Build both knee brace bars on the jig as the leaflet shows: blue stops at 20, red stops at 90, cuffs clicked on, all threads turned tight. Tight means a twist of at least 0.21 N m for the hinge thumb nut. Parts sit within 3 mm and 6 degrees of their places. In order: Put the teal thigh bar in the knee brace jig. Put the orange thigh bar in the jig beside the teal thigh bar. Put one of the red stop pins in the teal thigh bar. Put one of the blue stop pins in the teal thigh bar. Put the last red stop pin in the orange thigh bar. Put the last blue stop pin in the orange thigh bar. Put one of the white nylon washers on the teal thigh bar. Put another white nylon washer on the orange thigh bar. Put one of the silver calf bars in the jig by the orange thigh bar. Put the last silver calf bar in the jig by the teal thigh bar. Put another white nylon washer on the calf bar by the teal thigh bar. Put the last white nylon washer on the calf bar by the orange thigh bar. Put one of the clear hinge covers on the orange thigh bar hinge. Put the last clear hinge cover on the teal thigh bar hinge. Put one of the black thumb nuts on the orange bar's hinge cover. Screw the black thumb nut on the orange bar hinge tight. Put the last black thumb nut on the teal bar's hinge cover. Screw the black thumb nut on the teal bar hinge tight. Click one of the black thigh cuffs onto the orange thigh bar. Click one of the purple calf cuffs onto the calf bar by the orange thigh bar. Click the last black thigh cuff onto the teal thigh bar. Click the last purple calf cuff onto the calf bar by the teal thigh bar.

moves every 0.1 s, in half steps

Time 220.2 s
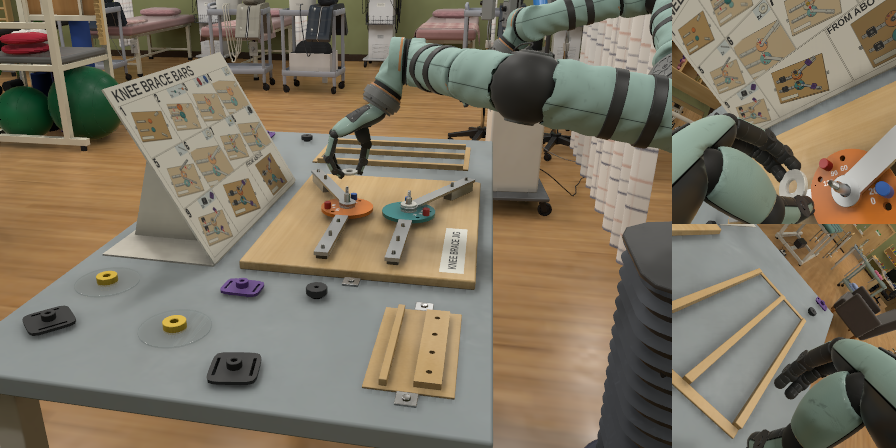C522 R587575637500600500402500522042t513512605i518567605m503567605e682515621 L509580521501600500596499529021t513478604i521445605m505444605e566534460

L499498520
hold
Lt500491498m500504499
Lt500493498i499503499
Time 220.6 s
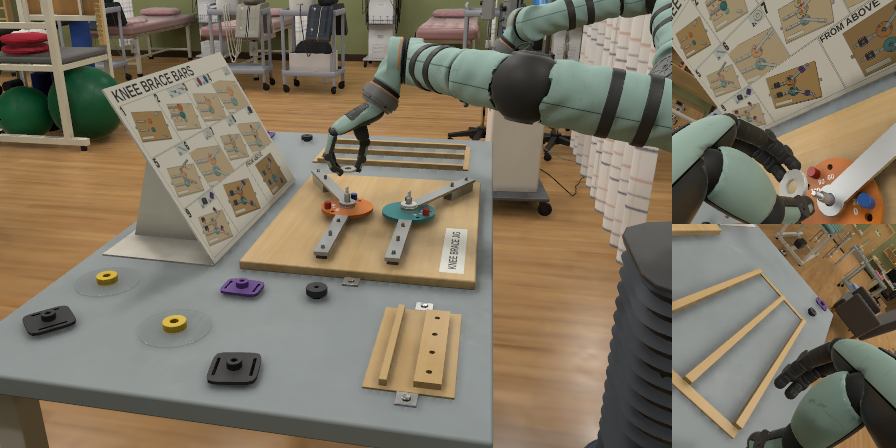C522 R587575636500600500402500522042t513512605i518567605m503567605e682515621 L509580524500600500595500530021t513478604i521445605m505444605e567535464

hold
hold
hold
hold
hold
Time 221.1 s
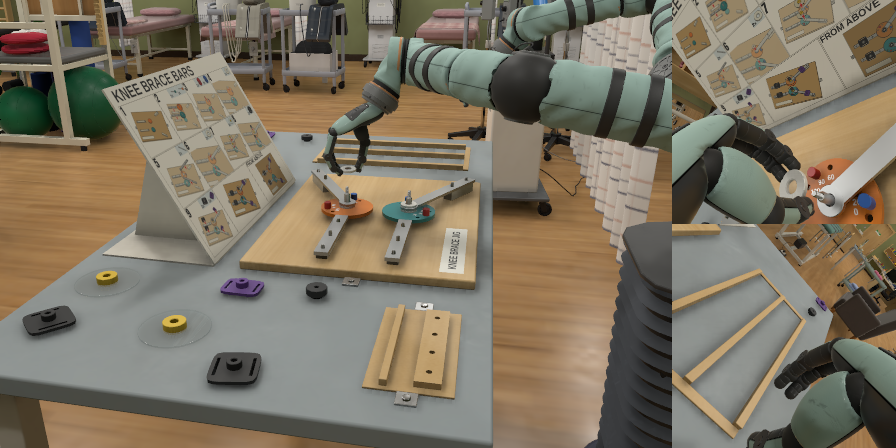C522 R587575636500600500402500522042t513512605i518567605m503567605e682515621 L509580524500600500595500530022t512479604i520445605m505444605e567535464

L501516496
L501534498
L501532498
L501522498
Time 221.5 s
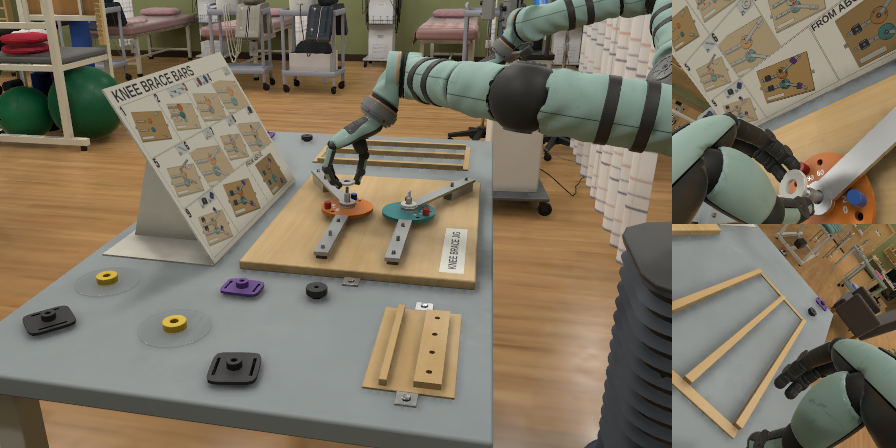C522 R587575636500600500402500522042t513512605i518567605m503567605e682515621 L508586524500600500595500530022t512479604i520445605m505444605e567538464

L503520497
L503520497
L503522497
L502522499
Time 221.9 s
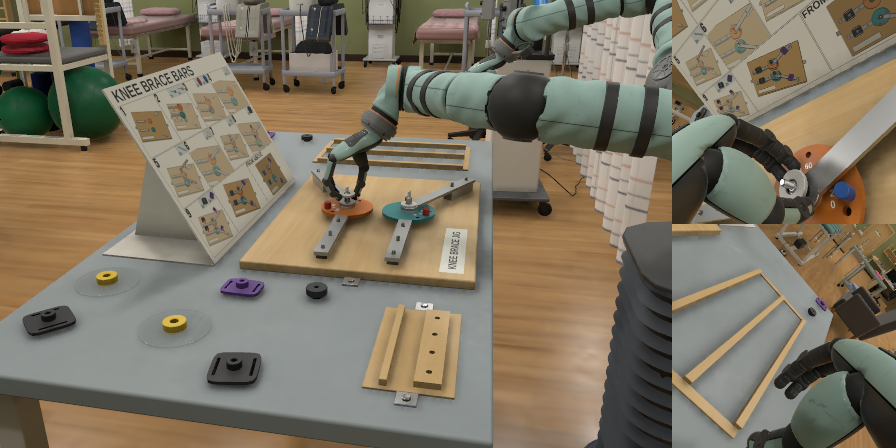C522 R587575636500600500402500522042t513512605i518567605m503567605e682515621 L508592524500600500595500530022t512479604i520445605m505444605e566541464

L502512499
hold
hold
L503496497
hold
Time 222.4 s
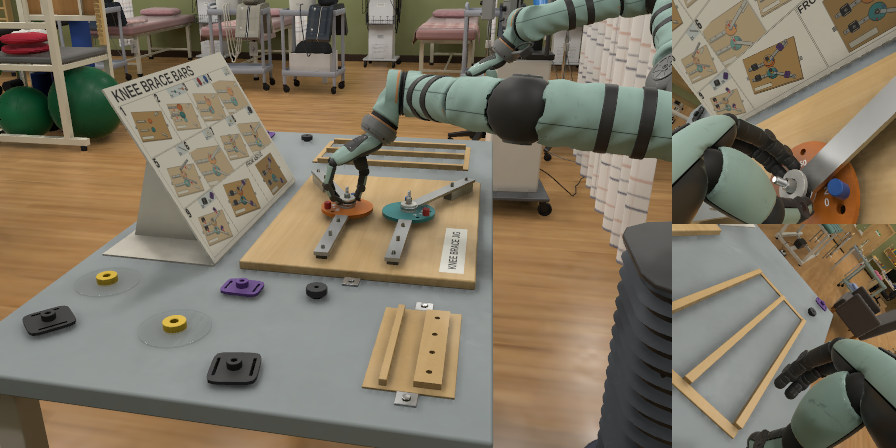C522 R587575636500600500402500522042t513512605i518567605m503567605e682515621 L509593524500600500595500530022t512479604i520445605m505444605e566542464

Lt500496500i499502500m500502500
Lt500501500i500501500m500501500
Li500499500m500499500
Lt500501500i500498500m500498500
Lt500502500i500497500m500497500
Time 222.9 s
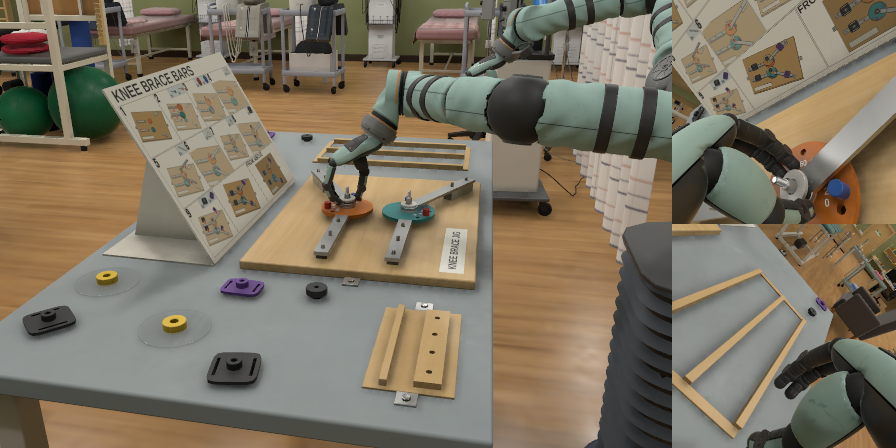C522 R587575636500600500402500522042t513512605i518567605m503567605e682515621 L508593524500600500595500530026t512481604i520443605m505442606e566542464

Lt500503500i500497500m500497500
Lt500503500i500496500m500495500
Li500496500
hold
